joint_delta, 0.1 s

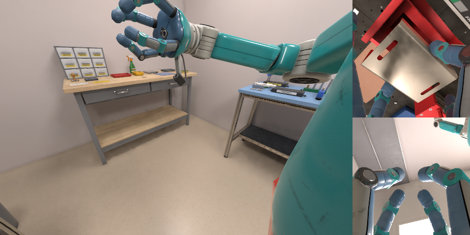R joints 20 67 -19 122 -26 49 69, 345 -170 1157, -3 100 4, -57 -5 82, 26, tips 0 -20 123, 19 0 123, 0 20 123, -20 0 123. L joints 74 132 -105 71 -62 77 32, 93 802 1074, 0 3 -100, 11 99 3, 57, tips 0 35 123, 75 0 122, 0 -35 123, -75 0 122. Torso joints 494. Base. Head -46 28. Camera 140 -65 1117, 62 -64 -46, -72 -70 0

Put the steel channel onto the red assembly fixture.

R501500499499500500500501t500500499i500500500m500500500r499500500 L495509480531492459514485t500465483m500547468r500500500 B500500500
